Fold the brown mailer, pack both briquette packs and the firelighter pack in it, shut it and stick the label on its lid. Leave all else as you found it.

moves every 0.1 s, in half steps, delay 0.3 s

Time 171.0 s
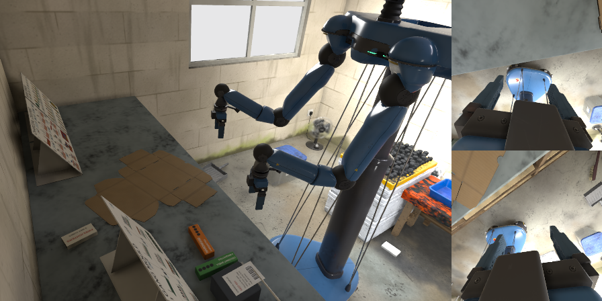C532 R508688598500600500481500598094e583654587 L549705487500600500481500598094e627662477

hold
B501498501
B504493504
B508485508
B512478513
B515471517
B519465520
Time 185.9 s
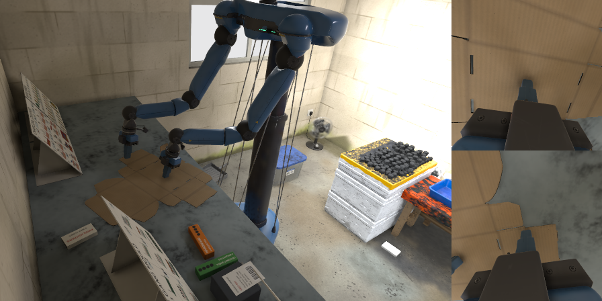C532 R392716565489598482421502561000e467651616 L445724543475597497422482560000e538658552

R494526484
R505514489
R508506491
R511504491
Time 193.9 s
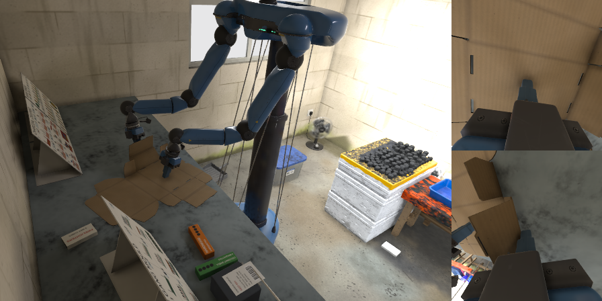C532 R409712576524595481424530558000e467652621 L445724543475597497422482560000e538658552

R534508470
R496504499502500501500
R454498529504500505500
R436506542507500507500
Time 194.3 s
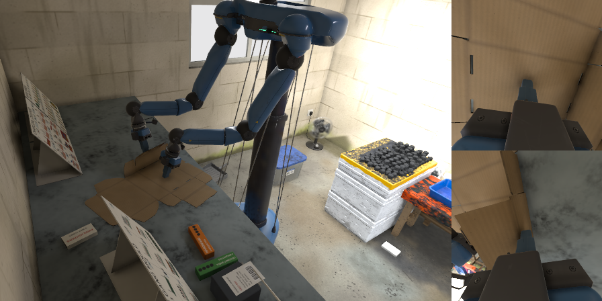C532 R419709568525595480425532558000e473655620 L445724543475597497422482560000e538658552

R435516543509500508500
R434510545509500511500
R435490543509500516500
R448452535506502521500
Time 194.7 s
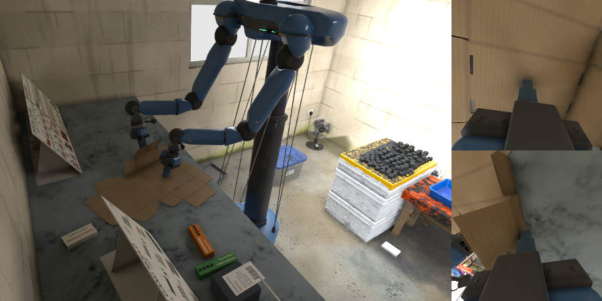C532 R414710572521596483424527559000e470654620 L445724543475597497422482560000e538658552

R466422523500502522500
R483446511500500514500
R494484501
hold
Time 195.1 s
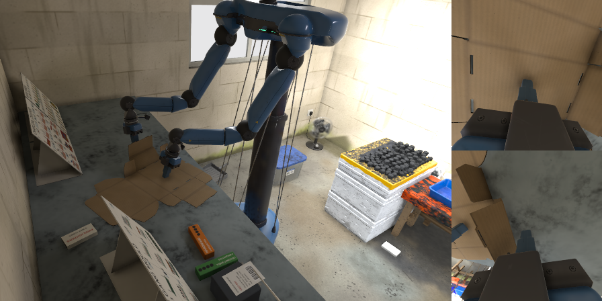C532 R401706581510599488421515560000e467653622 L445724543475597497422482560000e538658552

hold
hold
hold
R496476495492502512500
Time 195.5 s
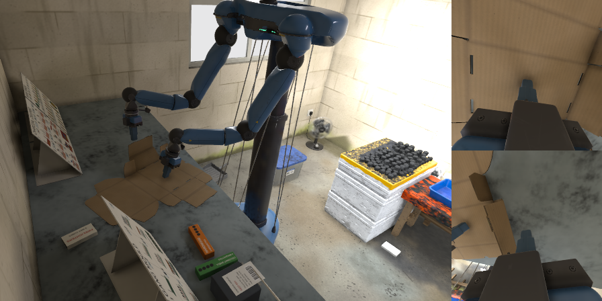C532 R399698583503599488421510560000e468653623 L445724543475597497422482560000e538658552

R494450494486502524500
R497442493485502526500
R503444488485502526500 L503520499
R533454464482500524500 L503504499
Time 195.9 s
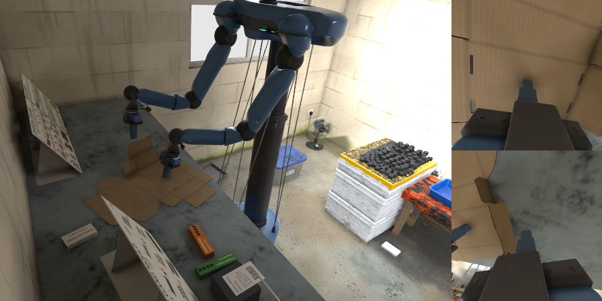C532 R399694583497599484421507560000e470654623 L445724543475597497422482560000e538658552

R568466437478500519500 L507486497
R597492418483500503500 L531472489495500497500
R617520414493498486500 L561464480491500496500
R611556427502498475500 L576466476491500496500
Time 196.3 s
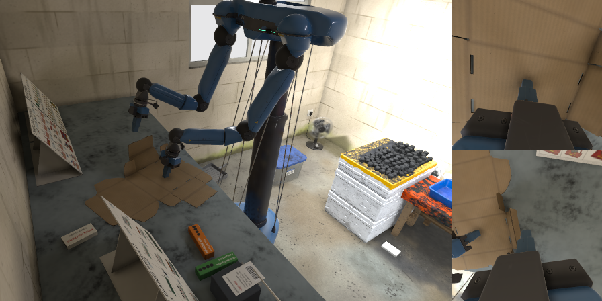C532 R404683577478593472421500561000e480659627 L445724543476597497422482560000e539658552

R592586441510498471500 L576470476492498494500
R557590454509498475500 L575480480494498494500
R532578463507498483500 L578488484494500494500
R521572468506498487500 L581492487494500494500
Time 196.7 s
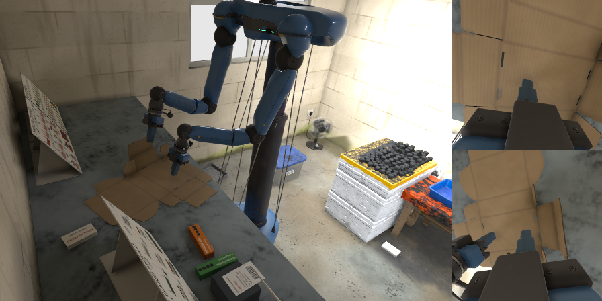C532 R427690560488594469421510560000e491662627 L459716539478597491421488560000e549661552

R523570469507498490500 L589492489494500494500
R527570474504498493500 L609498491496500492500
R528568480 L624510494496500492500
R518556491 L604532502496500495500
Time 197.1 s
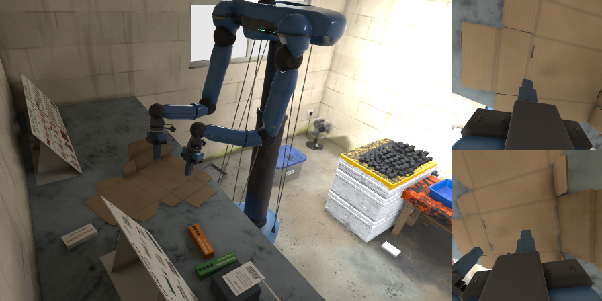C532 R434708552501597475422516560000e490661623 L476714535482598487421493561000e563664553

R507542497 L571550509496500495500
R499532502 L539550514
R497524501 L516538515
R497522501 L503524514
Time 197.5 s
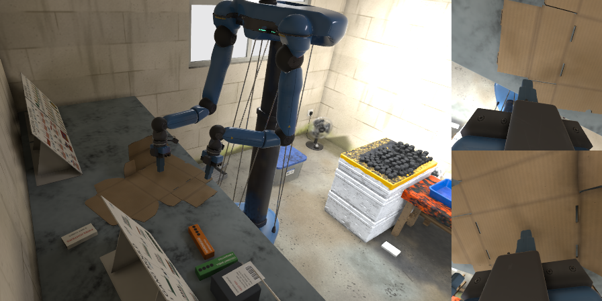C532 R439721548503597476422517560000e490661621 L499718535486598484421498561000e584664556

R498526499 L496514509
L493506503
R497526501500500500500
hold
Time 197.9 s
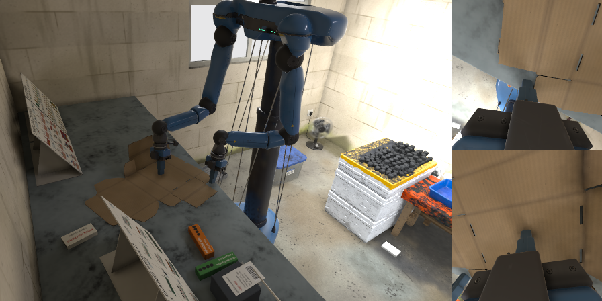C532 R439724548503597476422517560000e490660621 L503725538487598483421500561000e589663557

hold
L488504504
L481502507
L482496505
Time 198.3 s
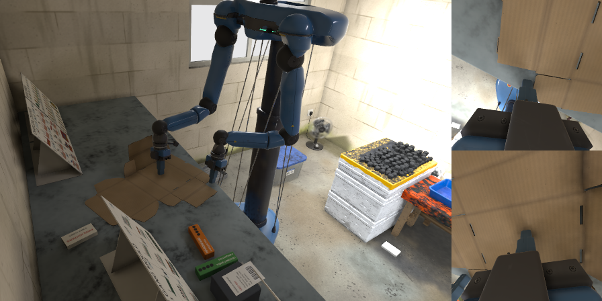C532 R439724548503597476422517560000e490660621 L503725538487598483421500561000e589663556

L487490501
L490482501
R498526499 L487476501
L483470503
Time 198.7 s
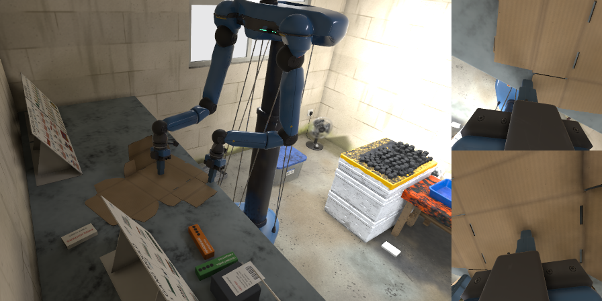C532 R439724548503597476422517560000e490660621 L501724539488598483421501561000e587663556

L480464508
L472462513
L466464518503500502500
L455476525507500507500
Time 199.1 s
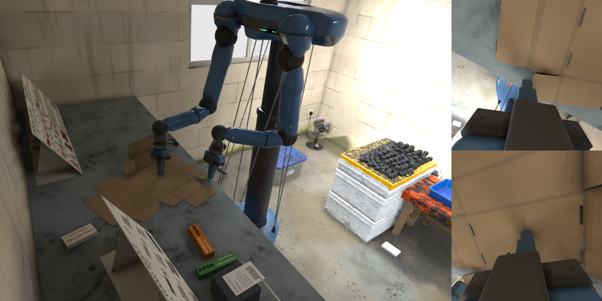C532 R439724548503597476422517560000e490660621 L501719540488598483421501561000e587663556

L447492532510500514500
L445504533514500519500
L453510527517500521500
L456514526519500525500
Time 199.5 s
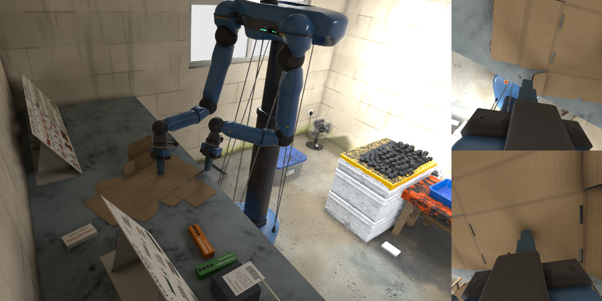C532 R439724548502597476422517560000e490660621 L494711545484598486421496561000e582664555

L454518530522500529500
L455528528523500530500
L460538524521500526500
L470546516513500516500
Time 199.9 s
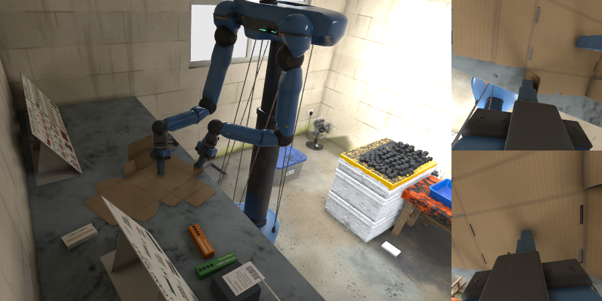C532 R439724548503597476422517560000e490660621 L485714552468595498423475559000e582664555

L483540508
L498494496496500495500
L513446484490500486500
L527420467486500478500
